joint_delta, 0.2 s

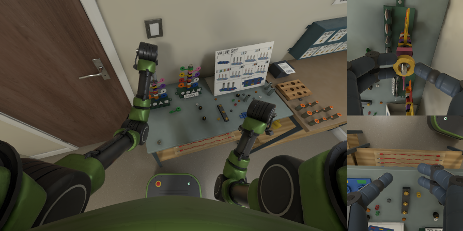R joints 20 -3 137 -29 -102 -147, 384 -390 914, 0 0 -100, -38 93 0, 38, tips 0 -28 145, 12 27 147, -12 27 147. L joints -12 35 94 -17 -92 -159, 675 122 980, 0 -1 -100, 97 25 0, 22, tips 0 20 128, 12 -19 130, -12 -19 131. Torso joints 562. Base. Head 0 60. Camera 101 -1 1551, 50 0 -87, 0 -100 0

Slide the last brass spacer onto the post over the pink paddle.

R500500500500500500499t500500500i500500500m500500500 L499487493500521507485t500494498i500507497m500507497 B500500500
